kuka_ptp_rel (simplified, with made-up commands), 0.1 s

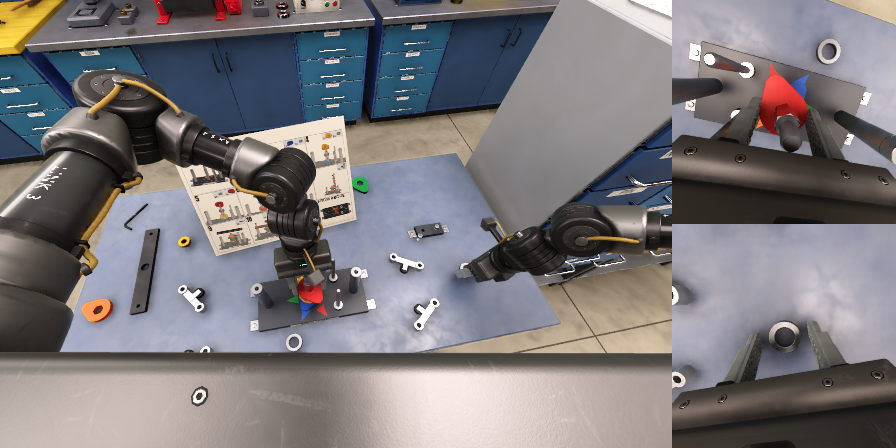R joints 79 63 -122 120 -37 -28 -78, 399 -358 868, 24 14 -96, 52 -86 0, 56. L joints 86 10 -110 118 -66 1 -152, 322 62 942, -27 -6 -96, -21 98 0, 55. Torso joints 840. Base. Head 0 57. Camera 120 0 1522, 54 0 -84, 0 -100 0

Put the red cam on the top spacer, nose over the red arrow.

R: PTP_REL {A1 0.00, A2 0.01, A3 0.00, A4 -0.04, A5 0.02, A6 0.05, A7 -0.04}
L: PTP_REL {A1 0.00, A2 -0.03, A3 0.00, A4 -0.05, A5 -0.01, A6 0.03, A7 -0.01}
L: GRIP(42.6)
